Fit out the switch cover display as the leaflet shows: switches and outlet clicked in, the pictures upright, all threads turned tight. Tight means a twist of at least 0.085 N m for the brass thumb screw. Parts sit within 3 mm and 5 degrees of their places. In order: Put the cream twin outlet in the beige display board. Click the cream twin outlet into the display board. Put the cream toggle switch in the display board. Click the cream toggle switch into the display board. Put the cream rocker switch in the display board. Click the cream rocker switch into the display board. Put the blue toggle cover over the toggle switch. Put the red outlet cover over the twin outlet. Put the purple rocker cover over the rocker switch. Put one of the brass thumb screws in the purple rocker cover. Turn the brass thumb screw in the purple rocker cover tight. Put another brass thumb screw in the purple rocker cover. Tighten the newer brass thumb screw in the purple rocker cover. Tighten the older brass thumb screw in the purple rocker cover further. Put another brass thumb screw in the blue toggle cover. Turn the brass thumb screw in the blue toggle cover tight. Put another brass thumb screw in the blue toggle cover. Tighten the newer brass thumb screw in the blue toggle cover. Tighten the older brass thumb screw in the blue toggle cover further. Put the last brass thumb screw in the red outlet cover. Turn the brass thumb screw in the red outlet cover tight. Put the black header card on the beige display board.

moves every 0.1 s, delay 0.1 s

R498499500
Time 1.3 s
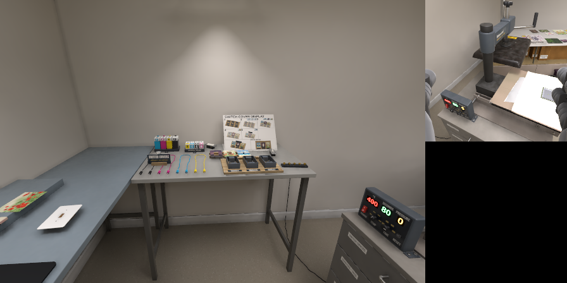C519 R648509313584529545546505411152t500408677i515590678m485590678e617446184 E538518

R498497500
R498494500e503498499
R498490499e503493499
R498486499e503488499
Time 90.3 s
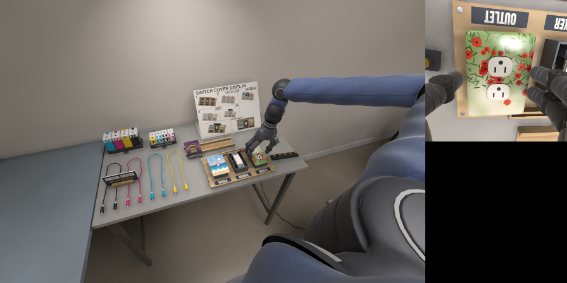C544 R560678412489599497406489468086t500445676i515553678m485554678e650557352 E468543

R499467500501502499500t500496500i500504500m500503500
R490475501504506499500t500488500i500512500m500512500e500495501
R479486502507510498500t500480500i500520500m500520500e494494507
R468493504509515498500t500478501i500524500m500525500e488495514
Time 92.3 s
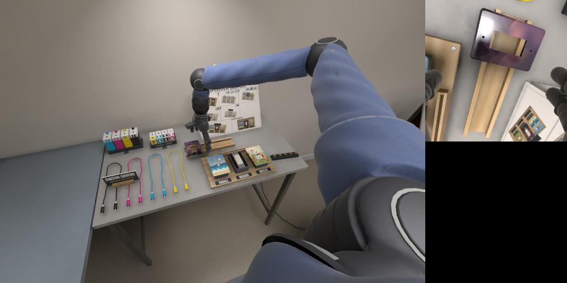C544 R481670430496599513453487587142t500417677i515582678m485581678e583552395 E468543

R479509504493510499500e465507507
R486511503496507499500
R490514501497505499500
R496511499
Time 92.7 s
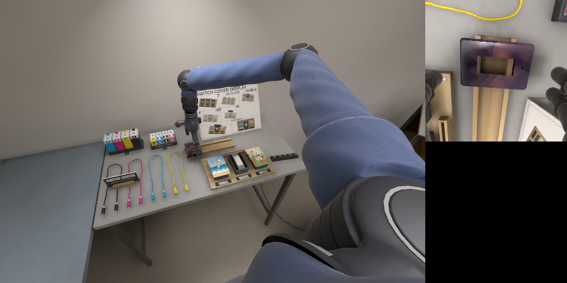C544 R471678433500600501469499595142t500417677i515582678m485581678e568557398 E468543

hold
hold
hold
hold
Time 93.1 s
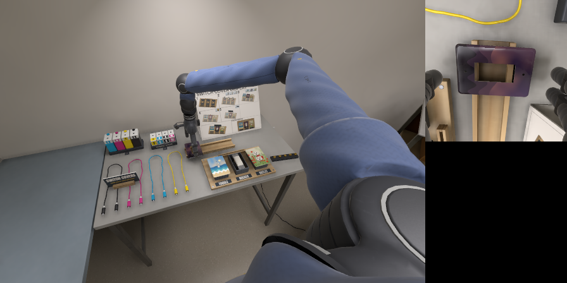C544 R470680433500600500471500596142t500417677i515582678m485581678e566559398 E468543

hold
R501507499
R502515499
R502518499
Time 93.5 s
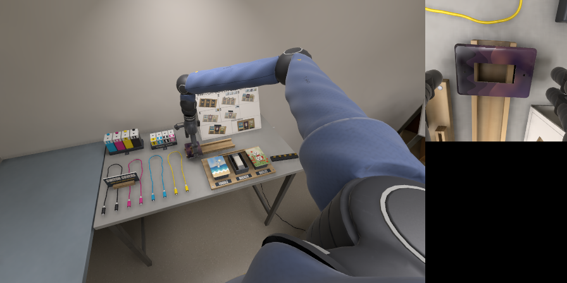C544 R470682433500600500470500596142t500417677i515582678m485581678e566560399 E468543

R501515499
R500513498
R500510498
R500505499
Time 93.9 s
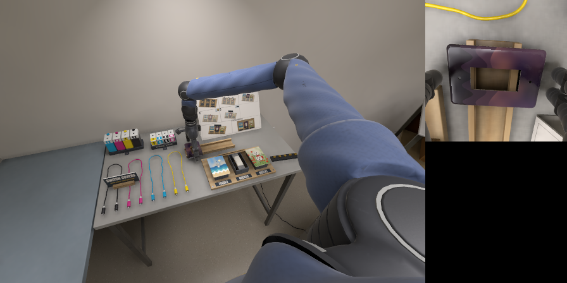C544 R471690433500600500470500596142t500417677i515582678m485581678e565564398 E468543

hold
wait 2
Rt500508500i500492500m500492500
Rt500512500i500488500m500488500
Ri500488500m500488500
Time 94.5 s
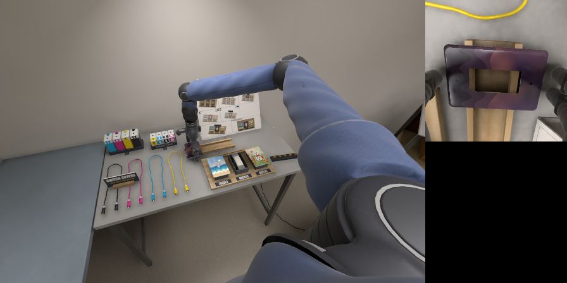C544 R471691433500600500470500596142t500417677i515582678m485581678e565565398 E468543

Rt500506500i500496500m500496500
Rt500496500i500500501m500500501
Rt500500502i500498501m500498501
Rt500503502i500495501m500495501
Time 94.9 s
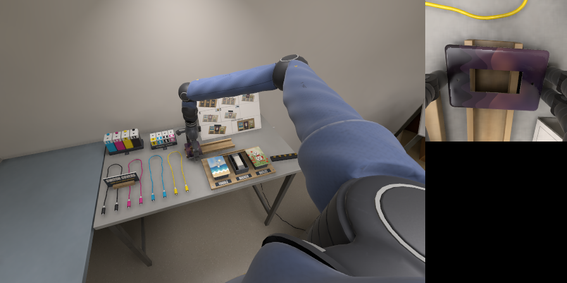C544 R471691433500600500470500596125t500425677i515573678m485573678e565565398 E468543

Rt500507501i500493500m500492500
Ri500493500
Rt500507500
hold
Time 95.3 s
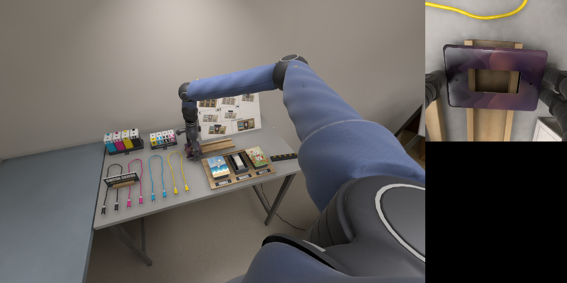C544 R471691433500600500470500596123t500424677i515569678m485569678e565565398 E468543

R499498498
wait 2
R500493499
R500486499
R501474498501500501500e506488500
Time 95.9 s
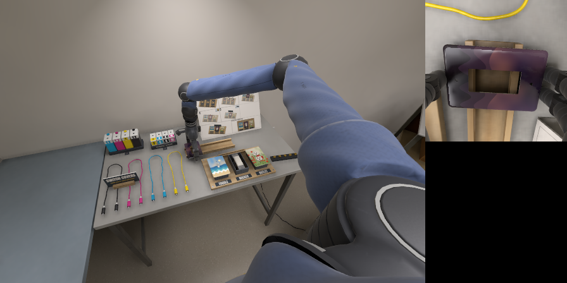C544 R471690433500600500470500596123t500424677i515570678m485570678e565565398 E468543

R503466497e510483499
R510466493504500501500e520485497
R518471489508500502500e534487493
R530473484513500504500
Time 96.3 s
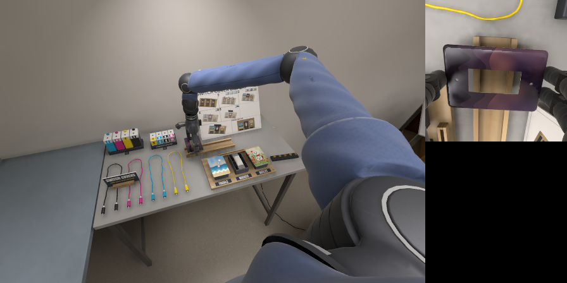C544 R473678432499600503470497595123t500424677i515570678m485570678e571558398 E468543

R539475480515500505500
R547479476514500504500
R551482475511500503500
R554489475506500501500e560498472
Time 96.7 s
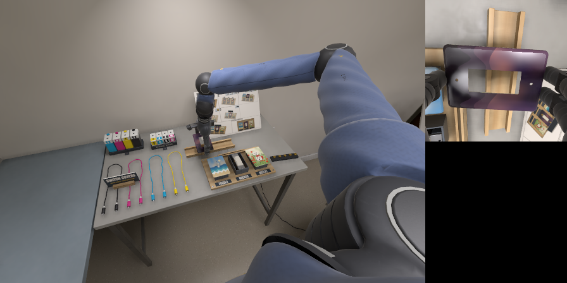C544 R488668425492597524471475592123t500424677i515570678m485570678e597554390 E468543

R556496474502500498500
R555503475496500496500
R553508476491501496500
R548512479486500496500
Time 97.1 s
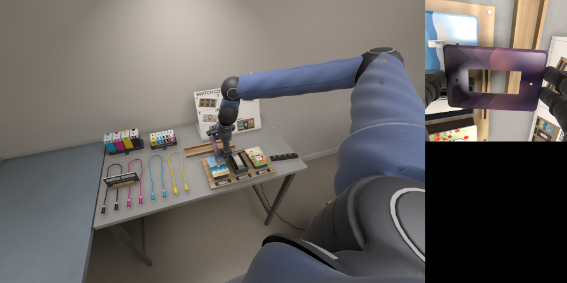C544 R512666415493596528471471591123t500424677i515570678m485570678e620554378 E468543

R541515483484500496500e521503486
R531514487486500497500e511502492
R522513490489500497500e506503495
R515514493492500498500e502504499
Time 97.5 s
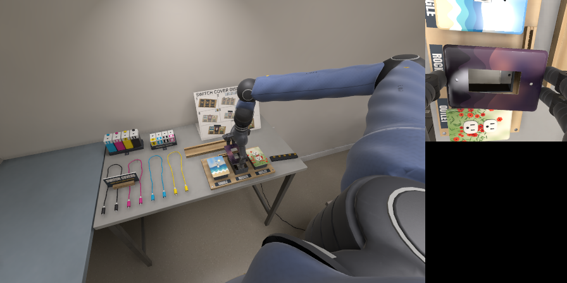C544 R530673407498600509470491595123t500424677i515570678m485570678e630556371 E468543

R509514495495500499500
R504509497
hold
hold
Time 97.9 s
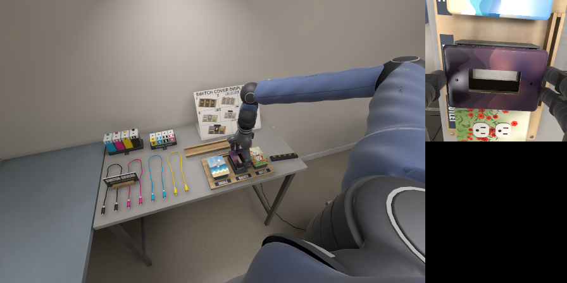C544 R535679405499600500470500595123t500424677i515570678m485570678e631557370 E468543

hold
R495501498500501499500
R491505497
R492506497500501500500
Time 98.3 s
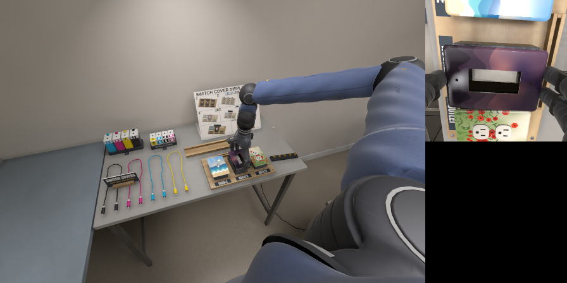C544 R534679405500600500471500596123t500424677i515570678m485570678e630557371 E468543

R496506498
R499505498
R499504498t500505501i500496501m500496501
R499501499t500502500i500499500m500499500
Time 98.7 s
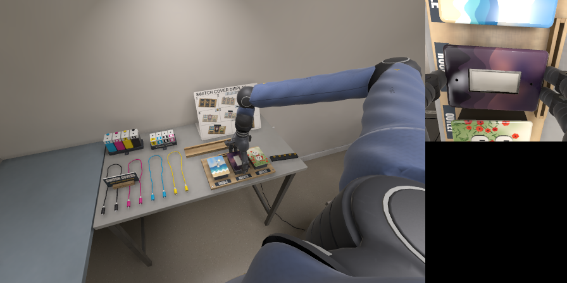C544 R532683404500600500471500596123t500424677i515570678m485570678e628558373 E468543

Rt500499500i500501500m500501500
Rt500498500i500502500m500502500
Rt500497500i500503500m500503500
Rt500496500i500505500m500505500
Ri500506500m500506500
Rt500499500m500505500
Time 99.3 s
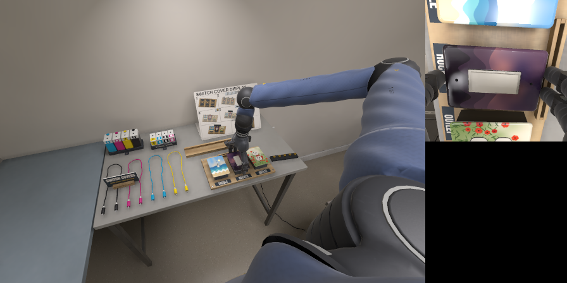C544 R532683404500600500471500596130t500420676i515573678m485573678e628559373 E468543

Rt500501500i500503500
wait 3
R500488498
R500476498
R500468499501499500500
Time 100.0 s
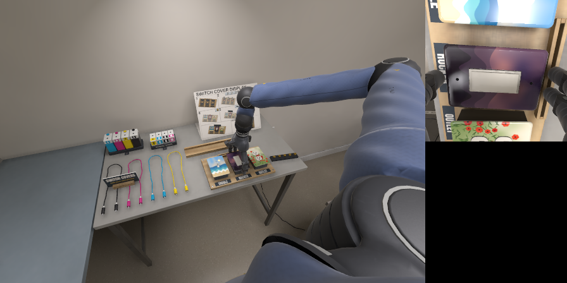C544 R532682404500600500471500596135t500420676i515578678m485578678e628558372 E468543

R502467499501496500500t500506500i500496500m500496500
R506475500502489499500t500514500i500489500m500488500e509492493
R510484501504482498500i500489500m500488500e512494492
R516490502507473497500i500489500m500488500e518497486
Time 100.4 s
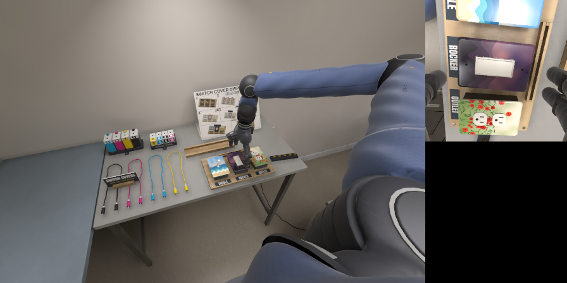C544 R534669405499600502464498593125t500426676i515574678m485574678e632555370 E468543

R521493502509466497500t500504500i500489500m500488500
R523493503509462495500t500503500i500488500m500488500
R523494503508461493500t500505500i500488500m500488500
R523495505506460492500t500507500i500488500m500488500
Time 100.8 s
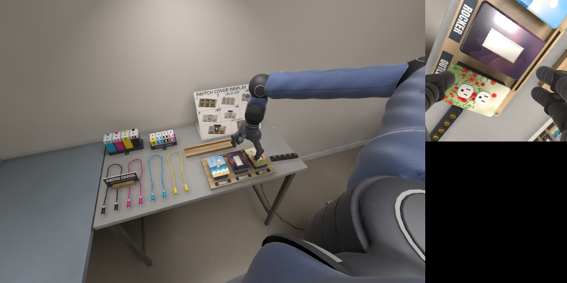C544 R542666406500599514425491565102t500435677i515560678m485558678e640555363 E468543

R523496505505459491500t500509500i500488497m500488495
R524497505504459491500t500509500i500488492m500488490
R525497504502459490500t500509500i500488486m500487483
R524498504501460490500t500509499i500488485m500489487
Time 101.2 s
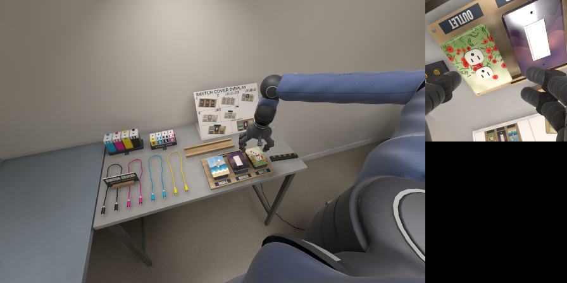C544 R552665409501598521400499509077t500444676i515545675m485543674e648556354 E468543

R523499504500461490500t500512491i500489489m500490491
R523502505499461490500t500512487i500490495m500490497
R522504505497461490500t500512484i500491498m500489499
R523508505496462491500t500511489i500495500m500495500
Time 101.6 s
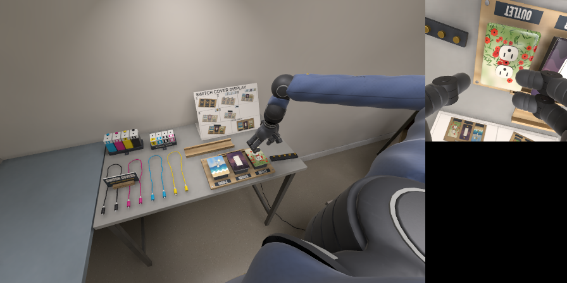C544 R563666412502598522413513452050t500458669i515530660m485530660e654558347 E468543

R522511505495463493500t500509494i500495500m500495500
R522515505494463494500t500507498i500495500m500497500
R522519505493463495500t500505500
R521521505492465497500t500504501
